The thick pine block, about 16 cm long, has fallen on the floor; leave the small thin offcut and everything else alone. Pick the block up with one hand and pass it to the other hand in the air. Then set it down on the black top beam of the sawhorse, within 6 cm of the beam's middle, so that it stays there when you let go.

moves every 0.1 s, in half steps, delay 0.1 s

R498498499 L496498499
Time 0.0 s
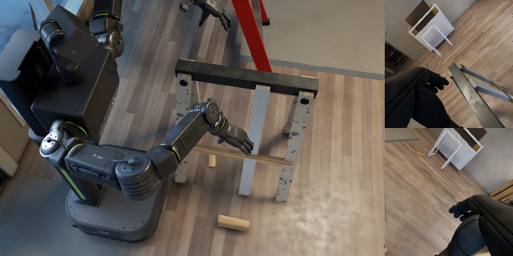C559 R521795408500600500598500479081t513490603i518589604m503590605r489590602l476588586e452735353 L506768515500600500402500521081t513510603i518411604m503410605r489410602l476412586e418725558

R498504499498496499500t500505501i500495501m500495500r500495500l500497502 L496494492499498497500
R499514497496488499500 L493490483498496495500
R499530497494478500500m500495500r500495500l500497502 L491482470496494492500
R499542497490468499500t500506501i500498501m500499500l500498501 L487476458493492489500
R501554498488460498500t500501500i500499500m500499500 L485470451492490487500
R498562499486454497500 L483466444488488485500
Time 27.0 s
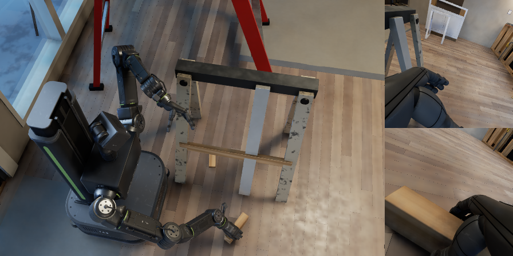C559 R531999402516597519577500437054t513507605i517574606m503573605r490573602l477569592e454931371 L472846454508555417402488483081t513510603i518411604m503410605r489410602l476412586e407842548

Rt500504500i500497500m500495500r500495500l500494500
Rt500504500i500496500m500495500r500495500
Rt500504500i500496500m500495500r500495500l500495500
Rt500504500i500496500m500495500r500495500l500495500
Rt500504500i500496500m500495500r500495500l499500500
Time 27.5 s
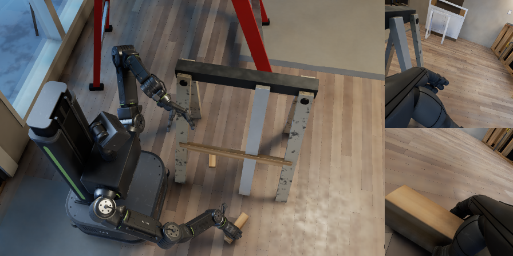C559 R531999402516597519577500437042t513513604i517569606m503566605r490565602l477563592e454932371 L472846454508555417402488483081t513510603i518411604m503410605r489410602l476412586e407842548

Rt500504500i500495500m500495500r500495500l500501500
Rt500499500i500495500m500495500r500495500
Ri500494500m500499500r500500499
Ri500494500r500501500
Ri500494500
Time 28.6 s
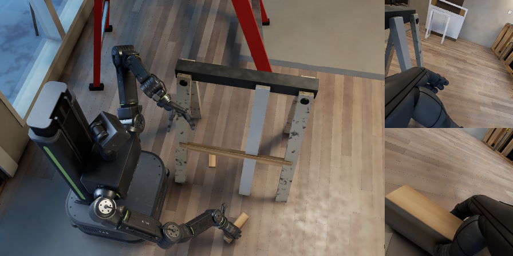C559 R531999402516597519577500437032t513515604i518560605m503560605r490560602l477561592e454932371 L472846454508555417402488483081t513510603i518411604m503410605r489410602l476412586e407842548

hold
Rt503536486l500498500
hold
hold
R500496500 L498498499
R500492500 L498492499
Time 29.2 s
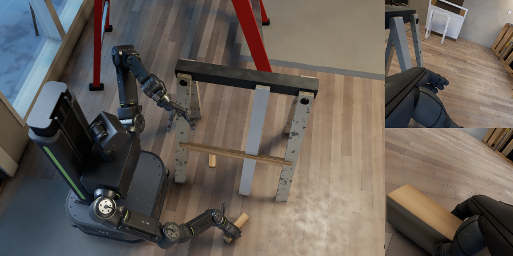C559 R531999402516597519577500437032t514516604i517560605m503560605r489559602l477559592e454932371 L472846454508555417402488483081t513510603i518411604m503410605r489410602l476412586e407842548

R500484500e500486500 L498484499e502486501
R500474500e500474500 L498474499e502476501
R500462500e499464502 L498464499e500464500
R500454500t501536486l500498500e500454500 L498456499e500456500
R500444500e501448498 L498448499e500450500
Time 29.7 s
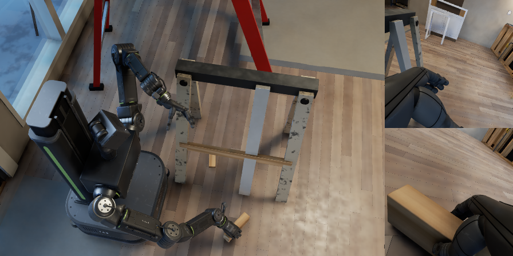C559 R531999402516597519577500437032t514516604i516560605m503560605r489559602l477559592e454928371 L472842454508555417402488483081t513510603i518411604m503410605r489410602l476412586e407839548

R500436500e502442494 L498440499e501444498
R500430500e501438492 L498434499e501442498
R500432500e500438494 L498434499e501442498
R500438500e501442496 L498438499e503442499
R498442499e501444498 L499442497e502444501
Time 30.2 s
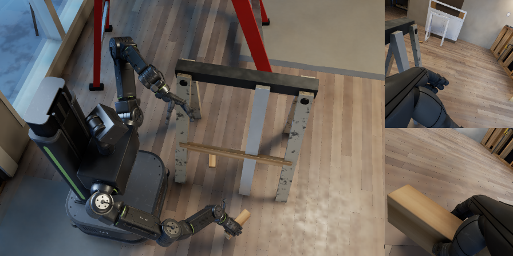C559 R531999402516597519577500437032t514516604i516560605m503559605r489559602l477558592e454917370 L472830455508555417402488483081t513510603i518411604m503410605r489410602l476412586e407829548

R498444499t500536486e500446500 L499444497e502444501
R498442499e500444500 L498444499e500444500
R500440500e500444500 L496442499e500444500
R500442500e500444500 L496444499e500444500
R500444500e500446500 L496446499e500446500
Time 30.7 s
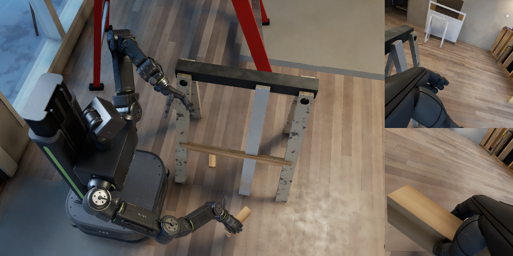C559 R531987402516597519577500437032t514515604i516560605m503560605r489559602l477558592e454906370 L472819454508555417402488483081t513510603i518411604m503410605r489410602l476412586e407817548

R500446500e500448500 L498448499e500446500
R500446500e500448500 L498448499e500448500
R500444500e500448500 L498446499e502448501
R498444499t499536486r501496499l499498500e500446500 L498446499e502446501
R498444499e498446499 L498444499e502444501
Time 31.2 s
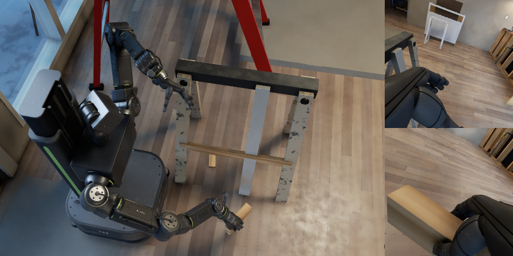C559 R531977402516597519577500437032t514515604i516560605m503560605r489559602l477558592e454895370 L472808454508555417402488483081t513510603i518411604m503410605r489410602l476412586e407807548

R498444499e499446502 L498446499e500444500
R500442500e500444500 L498442499e500444500
R500444500e500446500 L498446499e500446500
R500444500l501497500e500446500 L496446499e500446500
R498446499e500448500 L497448497e502446501
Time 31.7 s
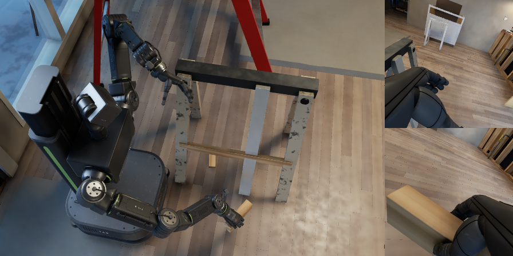C559 R531966402516597519577500437032t513515604i516560605m502560605r490559602l476558592e454884370 L472798455508555417402488483081t513510603i518411604m503410605r489410602l476412586e407796548

R498442499e501446498 L497442497e502444501
R498442499e500446500 L498444499e502444501
R501440498e500444500 L498442499e500442500
R500440500e500442500 L498442499e500442500
R500442500e500444500 L498444499e500444500
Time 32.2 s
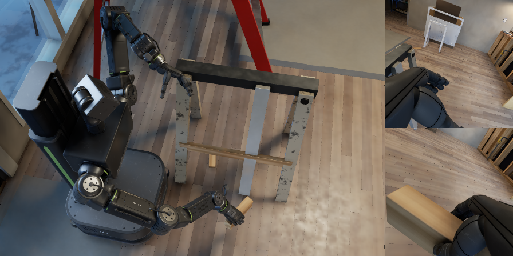C559 R531954402516597519577500437032t513515604i516560605m502560605r490559602l477558592e454871370 L472786454508555417402488483081t513510603i518411604m503410605r489410602l476412586e407783548

R498442499e500444500 L498444499e500446500
R498444499e500446500 L498444499e502446501
R498444499e500446500 L496444499e502446501
R500446500e499448502 L496446499e502446501
R500444500e499448502 L496446499e500446500
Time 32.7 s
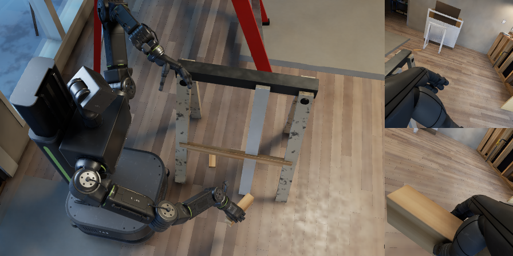C559 R531944402516597519577500437032t513515604i516560605m502560605r490559602l477558592e454863370 L472776454508555417402488483081t513510603i518411604m503410605r489410602l476412586e407774548

R500442500e500446500 L498444499e500444500
R498442499e500444500 L498444499e500444500
R498442499e500444500 L498444499e500444500
R498444499e500446500 L496446499e500444500
R500448500e499448504 L497450497e502446501
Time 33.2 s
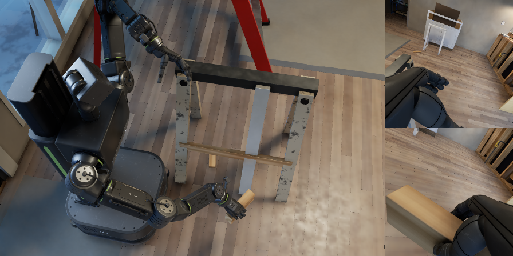C559 R531934402516597519577500437032t513515604i516560605m502560605r490559602l477558592e454852370 L472765455508555417402488483081t513510603i518411604m503410605r489410602l476412586e407764548

R498454499e497452508 L497456497e501448503
R498464499e497462508 L499464497e501456503
R498472499e498472506 L498474499e499468502
hold
hold
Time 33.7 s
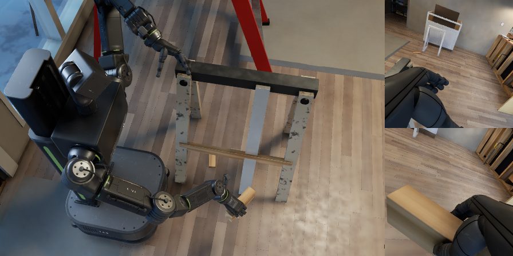C559 R531926402516597519577500437032t513515604i516560605m502560605r490559602l477558592e454843371 L472758454508555417402488483081t513510603i518411604m503410605r489410602l476412586e407754548

hold
L496496499
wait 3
R496478501509500499500 L508508496495500502500t500496501i500504501m500504500r500505500l500503502
R492460506516502497500 L519518494489500507500t500490501i500510501m500510500r500510500l500507504
R486434510527504495500 L533532490483498513500t500495501i500505501m500501500r500506500l500504502
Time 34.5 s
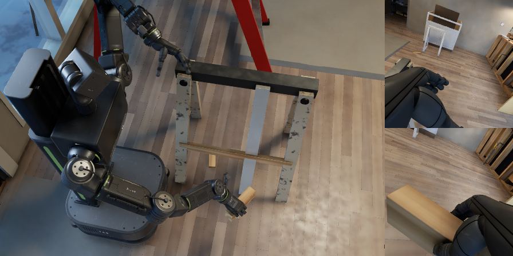C559 R531926402516597520577500437032t513515604i516560605m502560605r490559602l477558592e454842371 L472757454507555417402487483081t513510603i518412605m503411605r489411602l476413586e407753548

R481414512535506495500 L544542490477498518500t500483502i500508501m500505500r500506500l500505502
R476398515542508493500 L551550488472496520500t500497500i500502500m500503500
R475388519547508493500 L554556489469496521500t500497500i500503500r500504500l500502501
R474386521549508493500t499536486m502489497r500496499l500497499 L556558490469494523500t500503499i500500499m500501500
R473384523551506494500 L556562492469494523500t500488500i500506500m500504500
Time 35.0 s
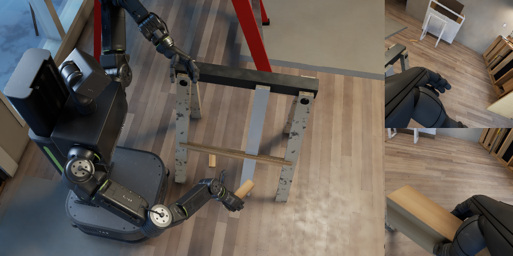C559 R527907406521588543574514435032t513515604i516560605m503560605r490559602l477558592e450834352 L482767452503539408405472485065t513498605i518422606m503419605r490421602l477422591e415754549

R473384523551506494500 L553562493469494523500t500501500i500501500m500502500
R473384524551506492500 L551564494467494523500t500494500i500503500m500503500
R472384526551506492500 L550564496467492523500t500506499i500498500m500501500
R471384528551504494500 L550566496467492523500t500504499
R471384528551504494500 L548566495469492521500
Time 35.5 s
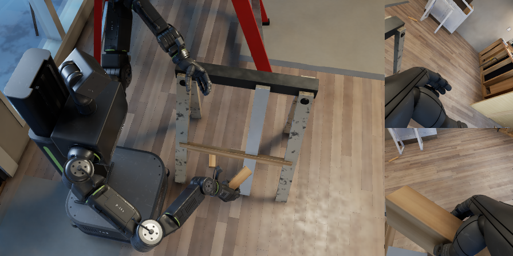C559 R523887411527570566573531438032t512515604i516560605m504560605r489559602l477558592e445830342 L492777451502520402411456490058t513494605i518425606m503422605r490422602l477421590e422755549

R471384528551504494500e472482463 L547568497469492521500
R471386528551506494500 L545568498468490521500
R473386531550504496500 L544570500468490521500
R472386533550504496500 L542570500466490520500
R471386535550504496500 L542570502468490521500
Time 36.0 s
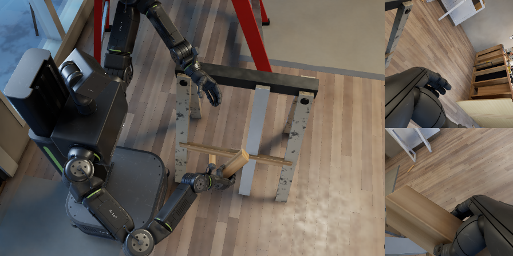C559 R517861418532540586572549451032t512515604i516560605m504560605r489559602l477558592e439827333 L503792450506496400419441497063t513498604i518423606m504422605r490422602l477421590e436756546

R471386535550504496500 L541570503466490520500
R473386537550504496500 L541570503466490518500
R473386537550504496500e494504498 L540572505466490518500
R473388537549504498500 L539572505468490519500
R473396535546504497500 L534566505469490517500
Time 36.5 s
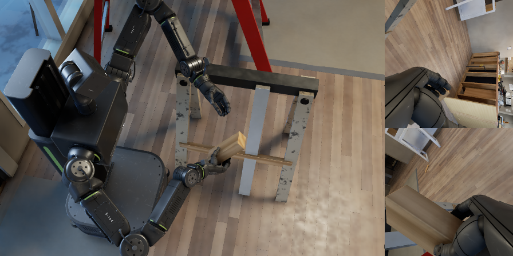C559 R512840424535512593571561465032t512515604i516560605m504560605r489559602l477558592e436828332 L511804451513476404427432507063t513498604i518423606m504422605r490422602l477421590e448765547

R476410532539504497500 L528558505474492514500
R481430525532504498500 L520546505480492510500
R485448518523502500500 L514532503485494507500
R490468509 L508518501
R494482504 L502508501
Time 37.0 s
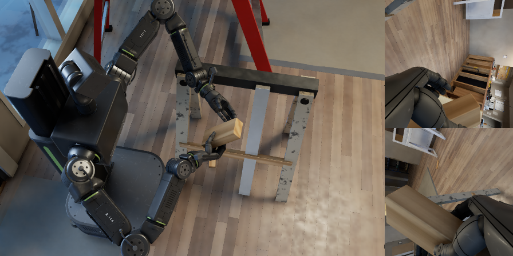C559 R508822430538487592571568480032t512515604i516560605m504560605r489559602l477558592e437831334 L517815452522461410433428515063t513498604i518423606m504422605r490422602l477421590e457777547

R497492501503500499500
Rt501537486i501480494m500489497l501497500
L498498499
hold
L499496491500502500500t500497500i500503500m500504500r500504500l500503501
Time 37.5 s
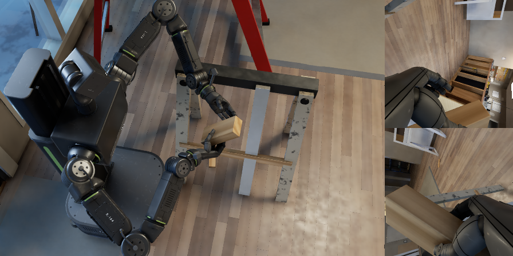C559 R508820431538485591571568482032t512515604i518560605m504560605r489559602l477558592e438831334 L517816452523459411433427516063t513498604i518423606m504422605r490422602l477421590e458778547

L498492476t500491500m500502500
L498488455498504499500t500497500i500500499m500502500r500502500l500501501
L500484432t500495500i500501500m500502500r500501500l500501500
L500482426498504499500t500502500i500501500r500501500
L499482430m500501500
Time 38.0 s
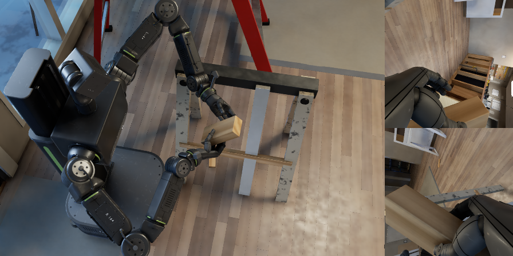C559 R508820431538485591571568482032t512515604i518560605m504560606r489560602l477559592e438831334 L518814447521459411433427518056t513493604i518425605m504425605r490425602l477424591e461775542

Rt502536486r500496499l501497499 L496486444t500495500i500505500m500505500r500505500l500503500
L497488459t500495500r500505500l499502499
L496492473i500504500m500505500r500505500l499498499
Lt500496500i500505500m500505500r500505500l499495499
Lt500496500i500505500m500505500r500505500
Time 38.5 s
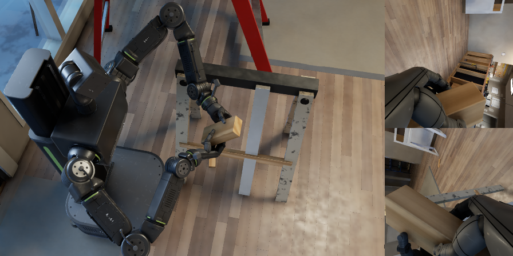C559 R508820431538485591571568482032t513515604i518560605m504560605r489559602l478558591e438831334 L518812436520458411434428519046t513489604i518430605m504431605r490430602l477429592e467770532

Lt500496500i500505500m500505500r500505500
Lt500496500i500505500m500505500r500505500
Lt500501500i500505500m500505500r500505500
Li500506500m500505500r500505500
Li500506500m500500499r500502500
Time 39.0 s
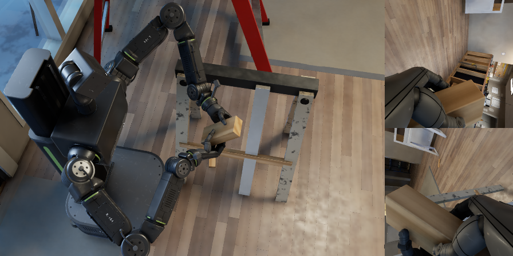C559 R508820431538485591571568482032t513515604i518560605m504559605r489559602l478558591e437831334 L518812435520458411433428519036t513486605i518437606m504438606r490438602l477424591e468770531

Lt500493499i500503499m500502499l500501500
Lt502478495i500508497m500505498r500502499
Rt502537486i499481494m500489496l500498500 Lt503465489i500515495m500509497r500504499l500502501
Lt504464487i499519494m500511497r500505499l500503501
Lt503465487i499520494
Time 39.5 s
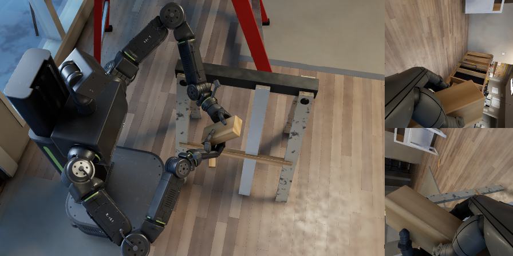C559 R508820431538485591571568482032t513515604i518559605m504559605r489559602l478558591e437831334 L518812435520459411433428519033t513485604i518440605m504439605r490439602l477425591e468770531

Lm500512497l500502500
Lt503465487r501506499
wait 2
R498500499t500520496i500490498m500495499r500499500l500499500 L496498499500500500500
Rt501500500i500499500m500499500r500499500l500499500
Rt500499500i500501500m500501500r500501500l500501500
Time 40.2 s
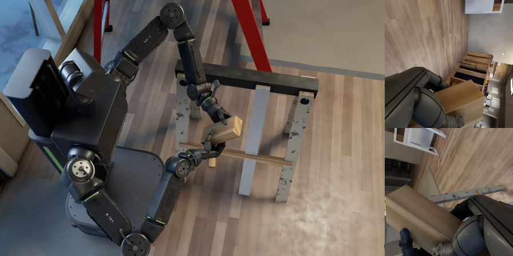C559 R508820431538485591571568482032t513515605i518560605m504559605r489559602l478558591e438831334 L518812435520459411433428519032t513484604i517440605m503439605r490439602l477427592e468770531

Rt500499500i500502500m500502500r500502500l500502500
Rt500500499i500503500m500503500r500503500l500503500
Rt500499500i500503500m500503500r500504500l500504500
Rt500494499i500508500m500508500r500509500l500510500
Rt499489500i500512500m500513500r500513500l499515500
Rt499487500i500516500m500516500r500516501l499517498
